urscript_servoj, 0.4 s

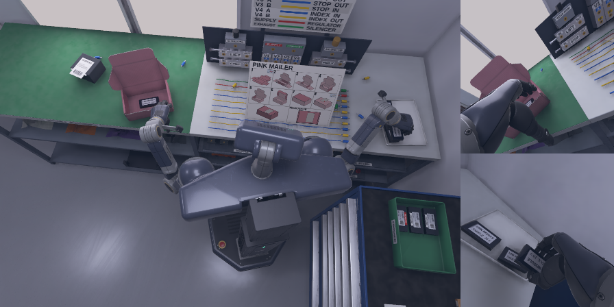R joints 86 45 -24 97 -8 -99 32, 214 -702 964, -2 -17 -98, -14 -98 17, 40, tips 15 20 124, 21 76 125, 4 75 125, -13 74 122, -28 72 109. L joints 49 34 -15 121 44 -104 -14, 448 309 990, 26 -6 -96, -94 20 -26, 96, tips 14 12 123, 21 -106 124, 4 -106 125, -12 -107 122, -28 -103 103. Torso joints 521. Base. Camera -249 142 2140, 38 -6 -92, -19 -98 -1
servoj([1.4962, 0.7927, -0.4186, 1.6935, -0.1478, -1.7363, 0.5506]) # right
rq_move(148) # right
set_thumb([0.015, 0.020, 0.124]) # right
set_index([0.021, 0.076, 0.125]) # right
set_middle([0.004, 0.075, 0.125]) # right
set_ring([-0.013, 0.074, 0.122]) # right
set_little([-0.028, 0.072, 0.109]) # right
servoj([0.8516, 0.5939, -0.2589, 2.1193, 0.7709, -1.8160, -0.2374]) # left
rq_move(0) # left
set_thumb([0.014, 0.012, 0.123]) # left
set_index([0.021, -0.106, 0.124]) # left
set_middle([0.004, -0.106, 0.125]) # left
set_ring([-0.012, -0.107, 0.122]) # left
set_little([-0.028, -0.103, 0.103]) # left
set_torso([0.521])
set_base([0.000, 0.000, 0.0000])

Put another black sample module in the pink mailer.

servoj([1.4966, 0.7929, -0.4183, 1.6919, -0.1479, -1.7349, 0.5506]) # right
rq_move(187) # right
set_thumb([0.015, 0.044, 0.118]) # right
set_index([0.021, 0.062, 0.123]) # right
set_middle([0.004, 0.068, 0.124]) # right
set_ring([-0.013, 0.069, 0.121]) # right
servoj([0.8505, 0.5940, -0.2594, 2.1205, 0.7706, -1.8165, -0.2363]) # left
set_thumb([0.015, 0.011, 0.123]) # left
set_ring([-0.013, -0.107, 0.122]) # left
set_little([-0.028, -0.104, 0.102]) # left
set_base([0.019, 0.097, -0.0118])
